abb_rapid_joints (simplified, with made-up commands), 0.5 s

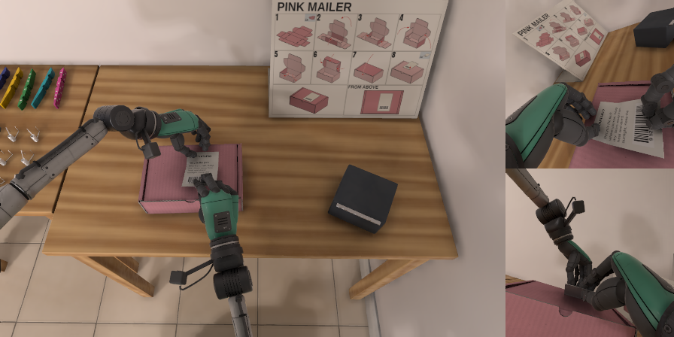R joints 1 -6 -15 103 -13 5 21, 565 -25 110, 83 38 -41, 48 -10 87, 0, tips 14 36 125, 24 48 125, 6 51 125, -10 43 56, -22 42 51. L joints 86 15 -87 47 113 -45 -32, 666 -9 92, -6 -21 -98, -62 78 -13, 15, tips 16 -32 124, 21 -62 126, 4 -63 125, -12 -63 122, -27 -65 109. Torso joints 222. Base. Camera 228 -143 781, 49 0 -87, 0 -100 0
T_ROB_R: MoveAbsJ [0.6,-5.6,-15.5,102.9,-12.9,5.0,20.8], v10, fine, tool0;
T_ROB_R: g_MoveTo 0.0;
T_ROB_R: Set_thumb [14.1,36.2,124.7];
T_ROB_R: Set_index [23.9,47.9,124.9];
T_ROB_R: Set_middle [6.2,50.7,125.3];
T_ROB_R: Set_ring [-10.3,42.8,55.9];
T_ROB_R: Set_little [-22.1,42.0,50.7];
T_ROB_L: MoveAbsJ [86.4,15.4,-87.4,47.3,112.9,-44.6,-31.6], v10, fine, tool0;
T_ROB_L: g_MoveTo 15.2;
T_ROB_L: Set_thumb [15.9,-31.9,124.0];
T_ROB_L: Set_index [20.9,-61.8,125.6];
T_ROB_L: Set_middle [4.1,-62.6,125.4];
T_ROB_L: Set_ring [-12.2,-62.7,121.9];
T_ROB_L: Set_little [-27.5,-65.1,109.0];
Set_torso [221.6];
Set_base [0.0,0.0,0.0];

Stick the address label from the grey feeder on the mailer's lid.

T_ROB_R: MoveAbsJ [-2.4,-4.6,-17.0,110.7,-12.4,-4.3,21.1], v80, fine, tool0;
T_ROB_R: g_MoveTo 20.5;
T_ROB_R: Set_thumb [15.6,23.6,123.2];
T_ROB_R: Set_index [24.2,65.8,125.2];
T_ROB_R: Set_middle [6.1,66.0,125.2];
T_ROB_R: Set_ring [-10.3,41.8,57.9];
T_ROB_R: Set_little [-21.4,41.1,51.0];
T_ROB_L: MoveAbsJ [85.4,15.0,-87.1,46.5,113.2,-44.3,-32.9], v20, fine, tool0;
T_ROB_L: g_MoveTo 17.3;
T_ROB_L: Set_thumb [12.8,-30.1,124.7];
T_ROB_L: Set_index [21.0,-61.9,125.6];
T_ROB_L: Set_middle [4.1,-62.5,125.4];
T_ROB_L: Set_ring [-12.2,-62.6,121.9];
T_ROB_L: Set_little [-27.9,-65.3,109.0];
Set_base [-0.2,0.1,0.0];
